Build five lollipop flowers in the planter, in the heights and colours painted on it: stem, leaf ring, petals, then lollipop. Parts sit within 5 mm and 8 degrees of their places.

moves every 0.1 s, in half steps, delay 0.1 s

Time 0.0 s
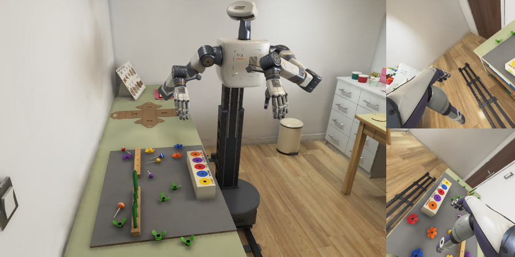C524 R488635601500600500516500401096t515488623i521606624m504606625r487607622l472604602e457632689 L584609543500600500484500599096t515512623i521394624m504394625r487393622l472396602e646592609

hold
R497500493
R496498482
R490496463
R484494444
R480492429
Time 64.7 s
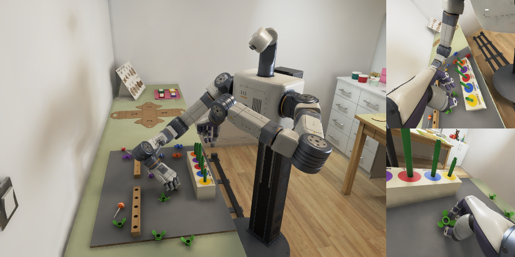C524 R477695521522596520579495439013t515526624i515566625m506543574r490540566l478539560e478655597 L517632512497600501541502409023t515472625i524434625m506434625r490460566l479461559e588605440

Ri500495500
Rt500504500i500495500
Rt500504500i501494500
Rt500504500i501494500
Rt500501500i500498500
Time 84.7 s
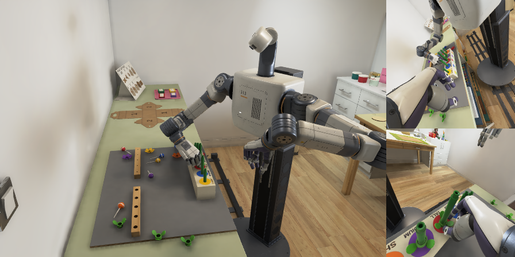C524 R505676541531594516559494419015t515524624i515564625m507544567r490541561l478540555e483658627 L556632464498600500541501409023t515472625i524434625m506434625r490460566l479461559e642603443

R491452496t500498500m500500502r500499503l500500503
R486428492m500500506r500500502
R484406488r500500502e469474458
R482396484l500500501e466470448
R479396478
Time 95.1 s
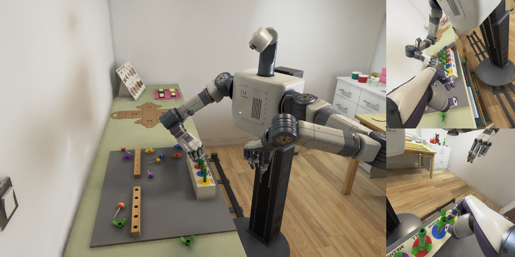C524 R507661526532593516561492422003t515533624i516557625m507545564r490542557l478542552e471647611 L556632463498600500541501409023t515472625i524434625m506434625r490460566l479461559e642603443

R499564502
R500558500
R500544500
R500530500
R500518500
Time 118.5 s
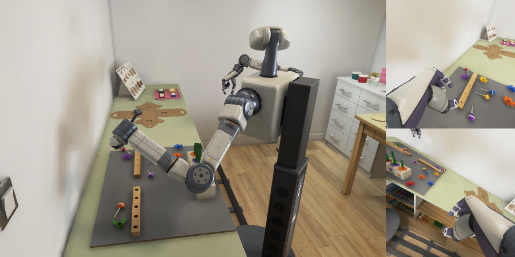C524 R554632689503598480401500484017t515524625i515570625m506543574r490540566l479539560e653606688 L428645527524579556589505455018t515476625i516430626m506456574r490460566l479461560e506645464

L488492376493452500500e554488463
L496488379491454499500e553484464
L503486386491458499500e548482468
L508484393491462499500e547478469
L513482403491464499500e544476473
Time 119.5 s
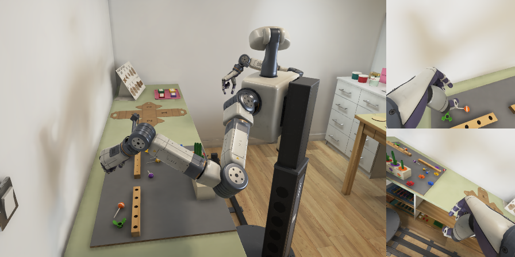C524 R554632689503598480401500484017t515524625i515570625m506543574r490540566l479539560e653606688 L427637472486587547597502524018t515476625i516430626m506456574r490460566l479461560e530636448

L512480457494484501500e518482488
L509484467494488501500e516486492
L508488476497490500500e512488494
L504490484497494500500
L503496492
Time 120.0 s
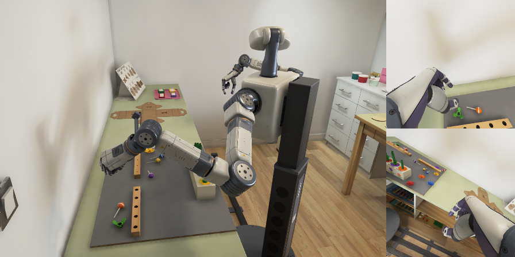C524 R554632689503598480401500484017t515524625i515570625m506543574r490540566l479539560e653606688 L430633461479589541593504537018t515476625i516430626m506456574r490460566l479461560e536631446

hold
L500500500
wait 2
L500512500502498501500t500504500i500496500
L500526500e503524510
L501548498504500501500e506542519
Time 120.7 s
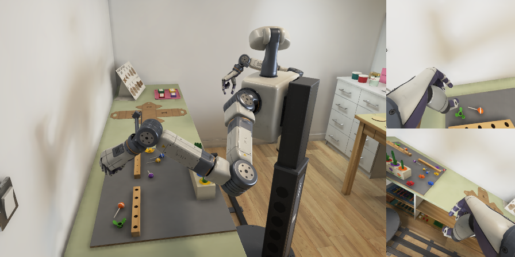C524 R555632689503598480401500484017t515524625i515570625m506543574r490540566l479539560e653606688 L430632460479589540592505538018t515476625i516430626m506456574r490460566l479461560e536631446

L500568497506500502500e514546522
L500592497506500502500
L501606498508500503500
L501612498509500504500
L501612498509500504500
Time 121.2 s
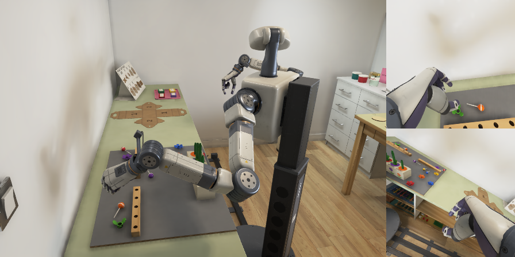C524 R554632689503598480401500484017t515524625i515570625m506543574r490540566l479539560e653606688 L430652460477586545592504538024t515480625i516426626m506456574r490460566l479461560e541643451

L500612500509500504500
L500610500509498504500
L500596500508498503500
L501576498504500501500
L501554498503500500500
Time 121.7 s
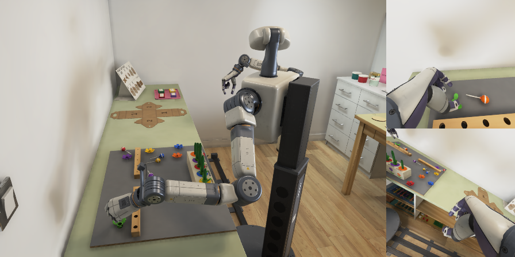C524 R554632689503598480401500484017t515524625i515570625m506543574r490540566l479539560e653606688 L430680460474581552592504539024t515480625i516426626m506456574r490460566l479461560e545655460

L500536500502500501500
L500520500
L502512501
hold
L500500500
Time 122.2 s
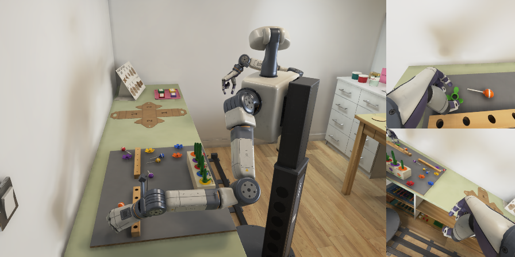C524 R554632689503598480401500484017t515524625i515570625m506543574r490540566l479539560e653606688 L430689460474580553592504539024t515480625i516426626m506456574r490460566l479461560e545658463

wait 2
L501512498t500493500i500507500
L501524498
L501530498t500494500i500507500e499502502
L500524500t500495500i500507500
L500516500t500495500i500507500
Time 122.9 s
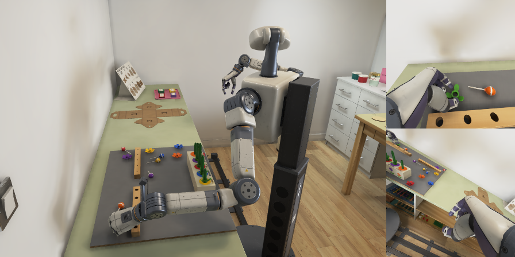C524 R554632689503598480401500484017t515524625i515570625m506543574r490540566l479539560e653606688 L430693460474581553592504539014t515474625i516433626m506456574r490460566l479461560e545659464

L500508500t499495500i500507500
Lt499495500i500507500
Lt500499499i500503499
Lt501495498i501507497m500500499r500499499l500500499
L500502500t501492498i501508497m500500497r500500497l500500497
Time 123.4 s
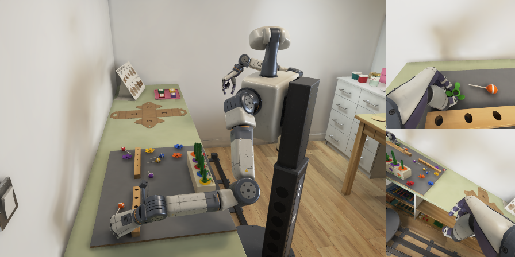C524 R555632689503598480401500484017t515524625i515570625m506543574r490540566l479539560e653606688 L430695460474580553592504539006t515470625i515440627m506456574r490460566l479461560e545659464

Lt501491498l501500497
Lm500500497r500500497
Lm500500497r500500497l501499498
L500498500i501508498m500500497l500500498
L500492500m500500497r500500497l500500498
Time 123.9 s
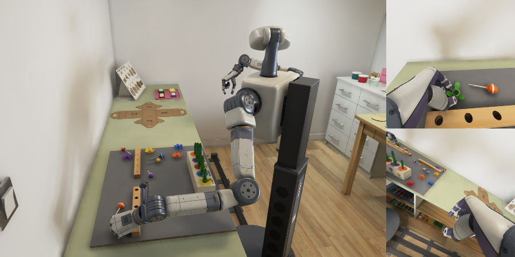C524 R555632689503598480401500484017t515524625i515570625m506543574r490540566l479539560e653606688 L431695460474581553592504539005t515469624i516441626m506456570r490460562l479461556e545659464

L500480500498504499500t500491498m500500497r500499497l500500498
L500464503500508500500i501508497m500500497l501499498
L503446512500516500500
L510432524500524500500m500500497r500499498l500499498
L515424541500530500500
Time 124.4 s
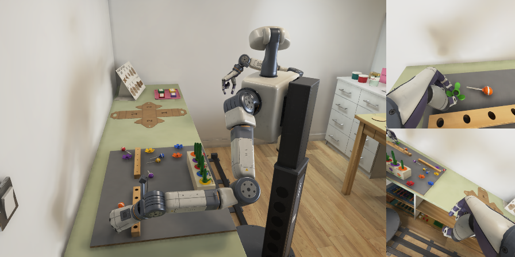C524 R554632689503598480401500484017t515524625i515570625m506543574r490540566l479539560e653606688 L431688461477581554594504534005t515469625i516441626m507456566r490459559l479460553e545656461

L520424561500536500500
L524430576500540500500t501491498m500499499r500499499
L525442585503540500500
L526452588503540500500
L525460589500540500500
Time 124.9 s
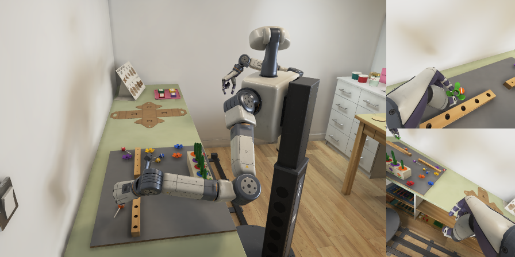C524 R555633689503598480401500484017t515524625i515570625m506543574r490540566l479539560e653606688 L437670477495581559600504503005t515469625i516441626m507455563r490458557l478459552e543650456

L525466589500540500500
L523470591503540500500
L523474591503540500500
L525476589500540500500e463484493
L527478589500540500500e460482494
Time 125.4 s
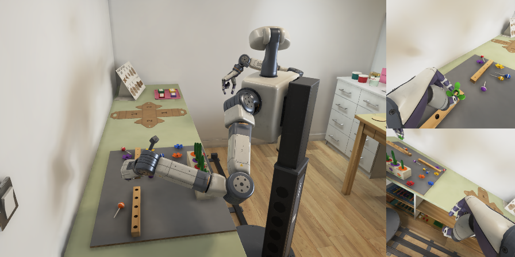C524 R555632689503598480401500484017t515524625i515570625m506543574r490540566l479539560e653606688 L444661500516581557595505468006t515469625i516441626m507455563r490458557l478459551e537648455

L527480589501538498500e458484497
L529482590503538500500e454486502
L530484588502540501500
L534486586500540500500
L537488586501538498500
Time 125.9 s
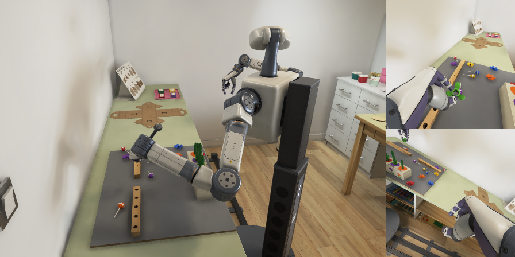C524 R554632689503598480401500484017t515524625i515570625m506543574r490540566l479539560e653606688 L452656523535581548577505437006t515469625i516441626m507455563r490458557l478459551e525644454

L540490588501538498500
L543492588500540500500
L547492586500540500500
L552494585502540501500e436466513
L556496583503538500500
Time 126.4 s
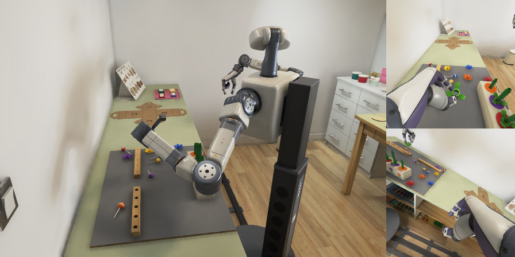C524 R554632689503598480401500484017t515524625i515570625m506543574r490540566l479539560e653606688 L463654545550581532550504413006t515469625i516441626m507455563r490458557l478459551e510638457

L562496582501536498500
L567498578501536498500
L575502574502538501500t502491497r500499500l500499500
L583506570502538501500
L590510563501536498500
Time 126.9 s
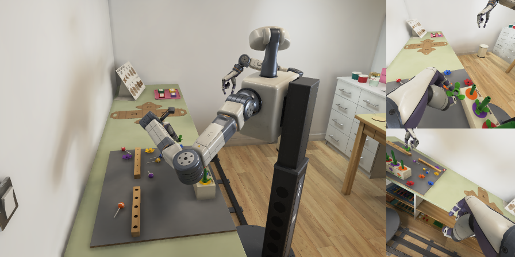C524 R554632689503598480401500484017t515524625i515570625m506543574r490540566l479539560e653606688 L480654565558580514518504402005t515469625i516441626m507455563r490458557l478459551e494633465

L580514550501530498500
L555514530502520501500
L532512513500512500500
L514512505
L504510501
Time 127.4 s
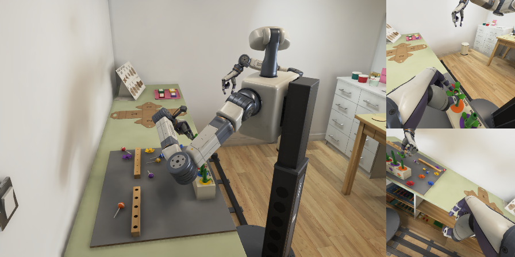C524 R554633689503598480401500484017t515524625i515570625m506543574r490540566l479539560e653606688 L498657575560580500494504400005t516469624i516441626m507455563r490457557l478458551e489642476

L500508500
L500506500
L500506500
L500506500
hold
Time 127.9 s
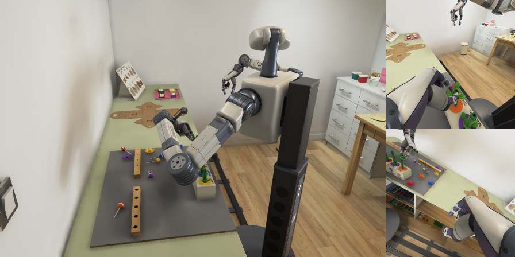C524 R554632689503598480401500484017t515524625i515570625m506543574r490540566l479539560e653606688 L498659575560580500494504400005t516469624i516441626m507455563r490457557l478458551e490643477

hold
hold
L500502500503500500500
L501506498504500498500
L504510495505500496500
L502510497504500498500
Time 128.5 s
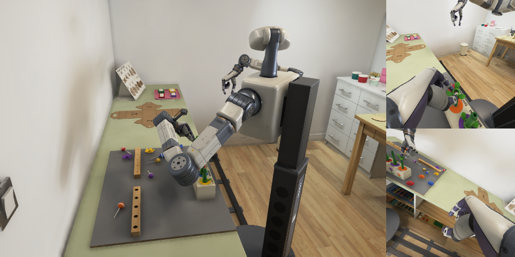C524 R554633689503598480401500484017t515524625i515570625m506543574r490540566l479539560e653606688 L498660576560580501494506400005t516469624i516441626m507455563r490457557l478458551e491643476

L501512498
L502512501
L502512501
L500512500
L500512500t500492498
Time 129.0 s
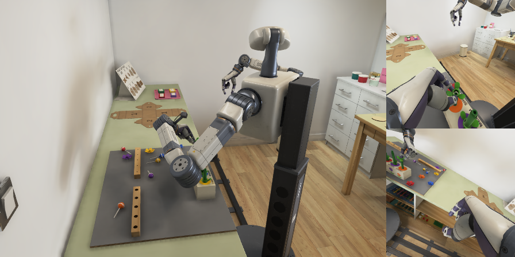C524 R554633689503598480401500484017t515524625i515570625m506543574r490540566l479539560e653606688 L499663575561579502494508400005t516469624i516441626m507455563r490457557l478458551e492644475

L500512500
L500510500
hold
hold
hold
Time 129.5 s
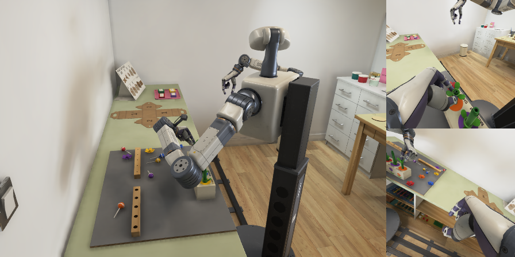C524 R554632689503598480401500484017t515524625i515570625m506543574r490540566l479539560e653606688 L499665575561579502494508400006t515469624i516441626m507455563r490457557l478458551e493645475

L500514500
L500530500
L500544500
L500548500
L502542501
L502532501
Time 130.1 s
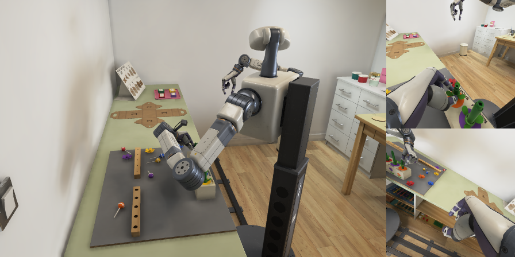C524 R554632689503598480401500484017t515524625i515570625m506543574r490540566l479539560e653606688 L499673575561579502494508400006t515469624i516441626m507455563r490457557l478458551e495648475

L500520500
L500510500
L500504500
hold
hold
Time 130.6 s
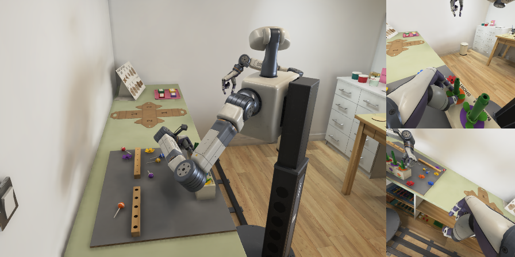C524 R555632689503598480401500484017t515524625i515570625m506543574r490540566l479539560e653606688 L499678575561579502494508400006t516469624i516441626m507455563r490457557l478458551e497649475

L500502500t500496499i501504499
L500500500t499500500i500500501
L500498500t500502500i500498500
L498494499t499505500i499496499
L496490499t499511500i499488499m500500502r500501502l500501501
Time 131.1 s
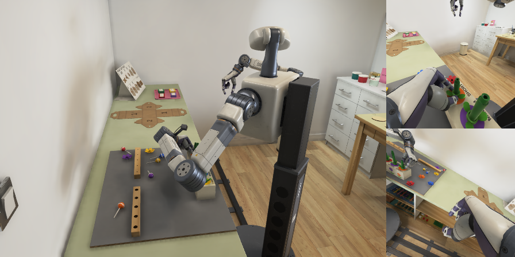C524 R555633689503598480401500484017t515524625i515570625m506543574r490540566l479539560e653606688 L499678575561579502494508400007t516470624i516440626m507455563r490457557l478458551e497649475

L496486499t499521500i499477500m500501506r500502503l501503503
L493476500i500478500m500501504r500503504l500501503
L489468502500498503500i500487500m500501507r500501506l501502503
L485468507499496504500r500500505l500501505
L481474513501494506500m500500505
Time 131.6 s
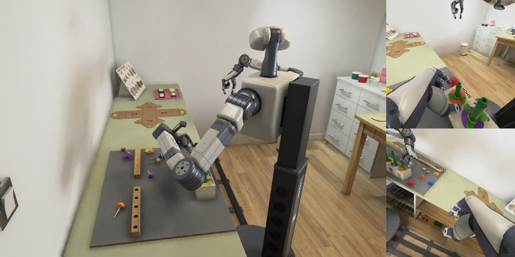C524 R554632689503598480401500484017t515524625i515570625m506543574r490540566l479539560e653606688 L497673575561580503494508400040t515491625i515415626m507456569r490460561l478460555e495647475

L465480531500488510500r500500502l500499503
L451486551498482516500l501500501
L442502564496476519500r500500501
L441524568495474521500
L449548564495472521500
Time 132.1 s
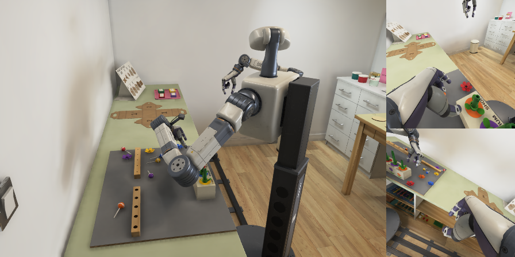C524 R555632689503598480401500484017t515524625i515570625m506543574r490540566l479539560e653606688 L487669585551586508506506400042t515492624i515415626m507456574r490460565l479461559e490648482

L460566552494472523500
L474572533493476520500
L487568518496482516500
L495554506497488510500
L499538502498492506500
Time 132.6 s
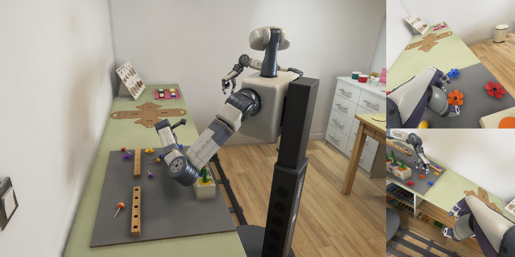C524 R554632689503598480401500484017t515524625i515570625m506543574r490540566l479539560e653606688 L477683596535593512525503403042t515492624i515415626m507456574r490460566l479461559e490654490

L500522500
L502512501
hold
L500502500
hold
